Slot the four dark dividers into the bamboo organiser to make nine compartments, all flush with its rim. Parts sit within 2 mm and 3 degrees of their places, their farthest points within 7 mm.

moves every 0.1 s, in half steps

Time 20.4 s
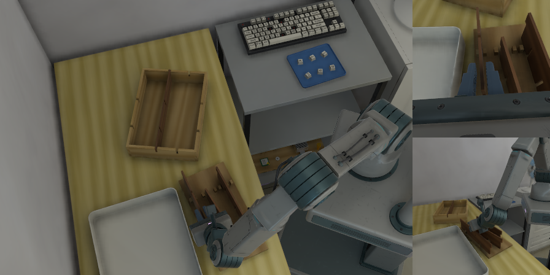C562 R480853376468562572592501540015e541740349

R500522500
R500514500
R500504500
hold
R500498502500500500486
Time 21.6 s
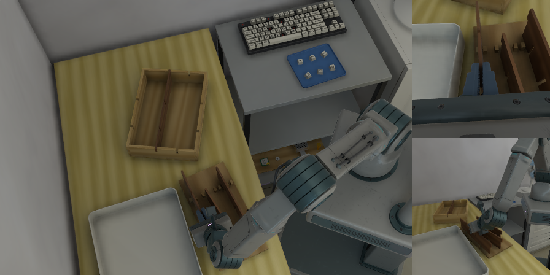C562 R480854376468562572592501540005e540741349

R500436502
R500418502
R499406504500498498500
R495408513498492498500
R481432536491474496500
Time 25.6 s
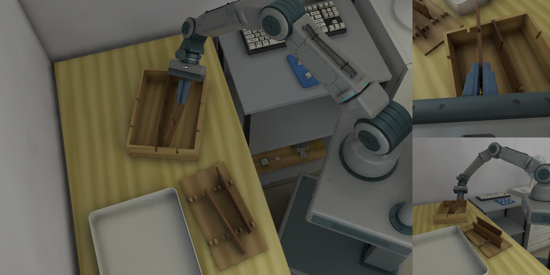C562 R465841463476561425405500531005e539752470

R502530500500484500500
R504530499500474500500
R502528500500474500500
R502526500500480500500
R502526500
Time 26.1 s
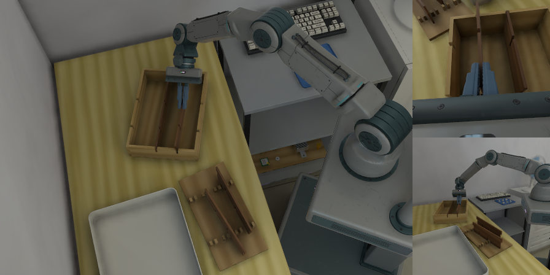C562 R465848463490561422401500513005e534764470

R500526500502496500500
R500528500
R500528500500500500500
R500526500
R500520500
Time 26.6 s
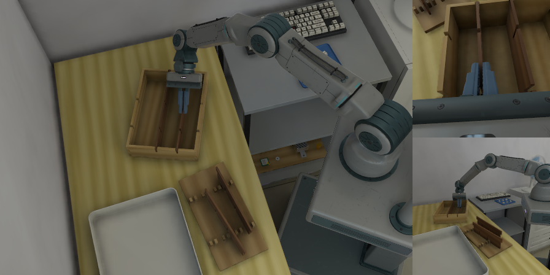C562 R465855463491561422401500511005e532770470

R500512500
R500510500
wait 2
R500508500500500500510
R500504500
hold
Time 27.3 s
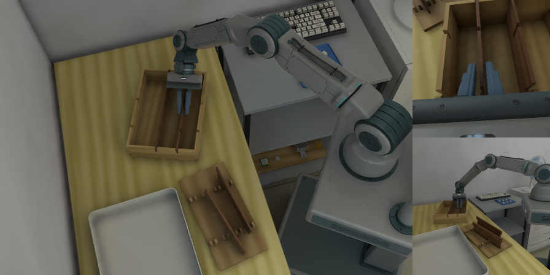C562 R465856463491561422401500511015e532771470

hold
hold
hold
hold
hold
R500484500
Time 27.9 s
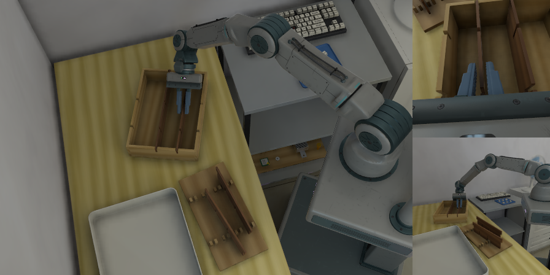C562 R465855463491561422401500511015e532770470

R500464500
R501444496
R504438487500498500500
R514450458500492500500
R526474425500486500500
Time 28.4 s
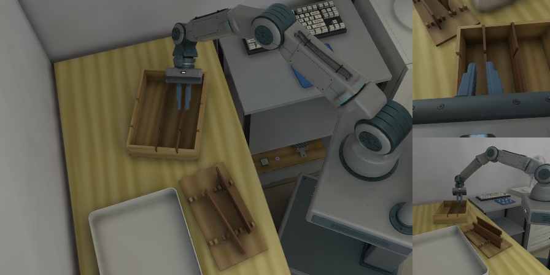C562 R467842457494562421400500508015e534759468

R532492406500482500500
R533498402500480498500
R533500400500480498500
R533500400500480500500
R535500401500480500500
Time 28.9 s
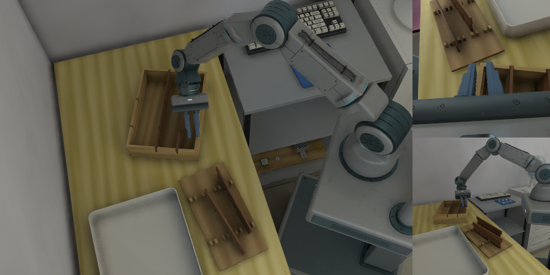C562 R475842433507562422400500492015e533746459

R535500401500480500500
R533500402500482500500
R533500402500482500500
R533500402500480500500
R533500402500480500500
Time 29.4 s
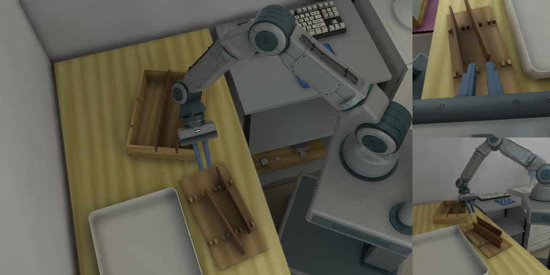C562 R486842404522562425404500472015e530739448

R533500402500480500500
R534500404500482500500
R534500404500482500500
R534500404500482500500
R531504408500482500500
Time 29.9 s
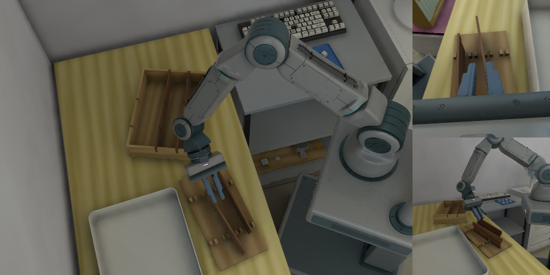C562 R495843378534562429410500456015e526736436

R527508419500484500500
R518516449500490500500
R508522478
R501518496
hold
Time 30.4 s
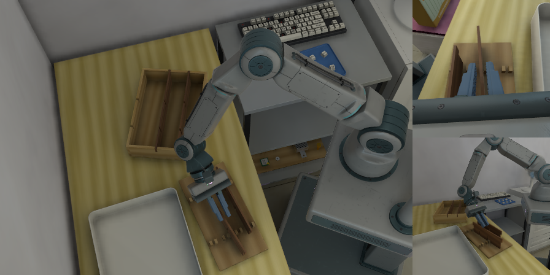C562 R498847368539562432413500451015e522739430

R500500500500498500500
hold
hold
R504508499
R506518499
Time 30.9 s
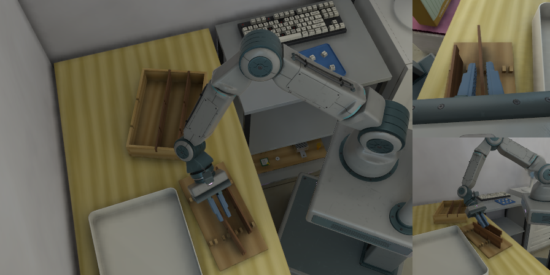C562 R498848368539562432413500450015e522740430

R504526497
R500530500
R500528500
R500522500
R500512500
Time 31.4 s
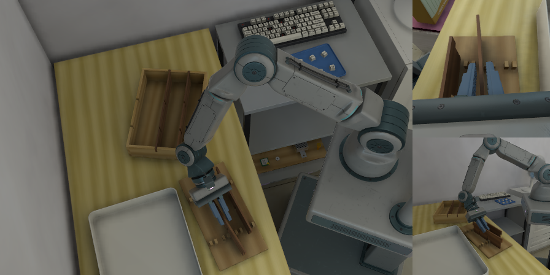C562 R499854368539562432413500450015e519745430

hold
hold
R500500500500500500485
hold
hold
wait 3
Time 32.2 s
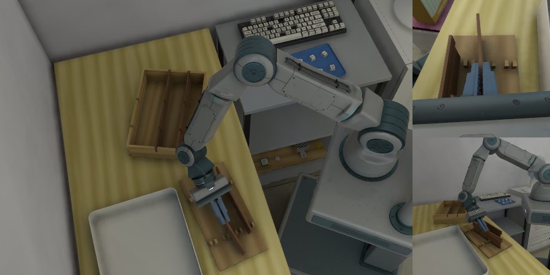C562 R499855368539562432413500450005e519745430

R500482500
R500460500
R500432500
R500412502500502500500
R494406511500508500500
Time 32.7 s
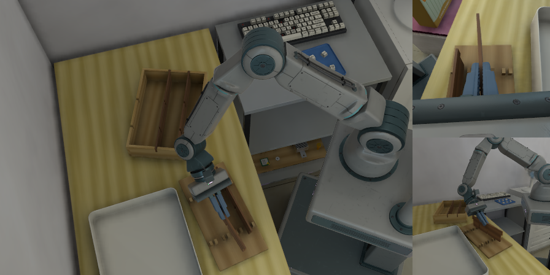C562 R498842368539562432413500451005e525735429

R489414525498514500500
R476448554498532498500
R465482580500548498500
R460500596500558500500
R460502596500558500500
